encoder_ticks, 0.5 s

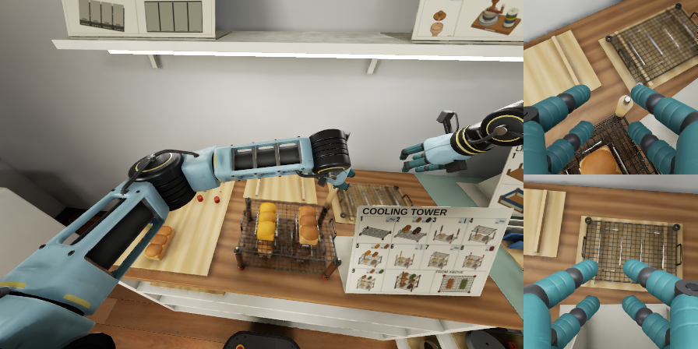R joints 126 74 -118 101 -92 65 -67, 561 -384 1189, 53 4 -85, 8 -100 0, 20, tips 18 -18 131, 19 18 131, -19 18 131, -19 -18 131. L joints 84 1 -80 87 -129 76 -34, 522 -158 1154, 55 -32 -77, -50 -86 0, 33, tips 19 24 131, 19 -25 131, -19 -24 131, -19 24 131. Torso joints 811. Base. Head 6 44. Camera 136 5 1515, 71 8 -70, 10 -99 0
3486,2894,703,3203,1005,2792,1283,20,18,-18,131,19,18,131,-19,18,131,-19,-18,131,3009,2059,1137,3040,581,2915,1666,33,19,24,131,19,-25,131,-19,-24,131,-19,24,131,811,0,0,2048,2116,2548

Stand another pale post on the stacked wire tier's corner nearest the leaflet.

3487,2895,703,3203,1005,2792,1281,20,18,-18,131,19,18,131,-19,18,131,-19,-18,131,2972,2317,1149,3209,598,2881,1616,33,19,24,131,19,-25,131,-19,-24,131,-19,23,131,810,0,0,2048,2116,2548
